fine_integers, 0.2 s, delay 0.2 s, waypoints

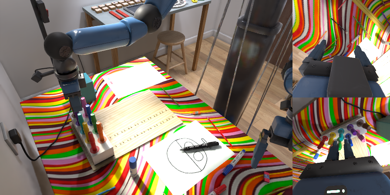R 659 -308 203, 0 0 -100, -50 -87 0, 21. L 507 281 248, 34 9 -94, 26 -97 0, 94. Base. Camera 905 205 711, -57 -47 -67, -64 77 0
65877,-30838,20319,-30343,8120,-3,2059,50668,28136,24847,-30223,-4015,-5425,9400,0,0,0

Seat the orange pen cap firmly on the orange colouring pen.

65809,-30855,20317,-30348,8117,-41,2600,50624,28108,24821,-30220,-4014,-5420,9400,-28,17,2
